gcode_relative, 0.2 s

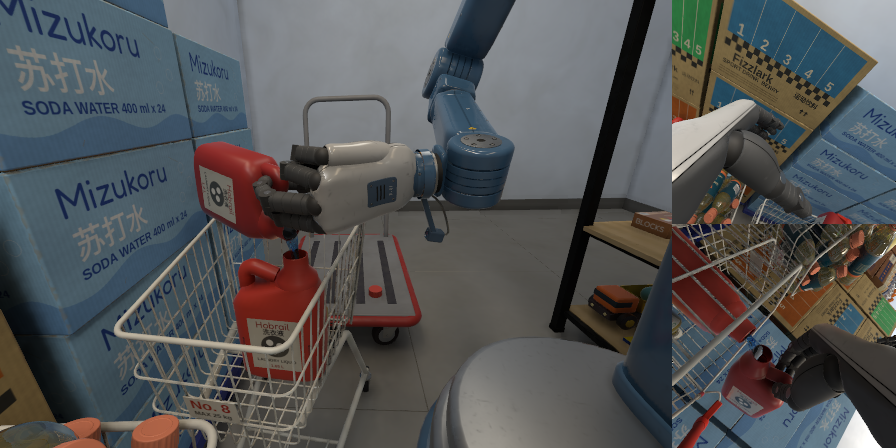R 532 -90 704, 85 -53 7, 53 83 -16, 14, tips 22 51 176, 34 89 177, 9 84 178, -14 61 79, -31 60 72. L 594 204 1005, 41 -80 -44, -88 -48 5, 136, tips 21 15 175, 30 -148 177, 6 -149 178, -18 -150 173, -40 -147 146. Camera 418 355 810, 7 -93 -35, -100 -6 -3

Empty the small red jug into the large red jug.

T1 G91 G1 X-2.6 Y1.4 Z-0.4 A-0.6 B-1.1 C0.0 S0.1
